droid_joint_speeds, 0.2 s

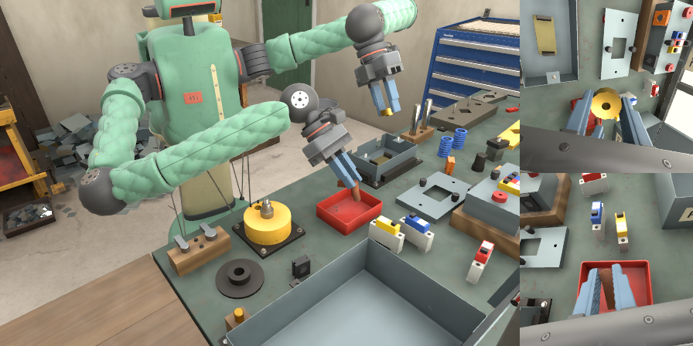R joints 79 18 -67 100 -133 82 50, 863 139 99, 64 29 -71, 41 -91 0, 17. L joints 122 57 -104 114 -97 80 150, 773 299 200, 51 5 -86, 86 4 51, 35. Torso joints 466. Base. Camera 1376 -283 539, -78 31 -54, 40 91 -6

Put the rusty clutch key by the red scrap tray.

[0.02, -0.10, -0.01, -0.20, 0.00, -0.07, -0.08, 1.00, 0.00, 0.00, 0.00, 0.00, 0.00, 0.00, 0.00, 0.77, 0.000, 0.000, 0.001, 0.00]
